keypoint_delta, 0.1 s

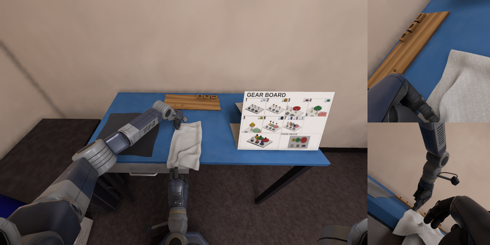R -40 619 256, -2 63 77, -2 -77 63, 54, tips 15 12 124, 24 81 125, 7 81 125, -10 40 66, -21 39 60. L -31 609 562, 0 100 0, -46 0 -89, 0, tips 17 -31 124, 18 -42 122, 6 -45 63, -10 -43 56, -22 -42 51. Base. Head 0 46. Camera 1477, 0 72 70, 100 0 0

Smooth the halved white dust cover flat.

R491520499496484524496466513t500500500i500500500r500499500l500500500 L500500500498500496502500504t501483495i503514493m500500500r500500500l501501501
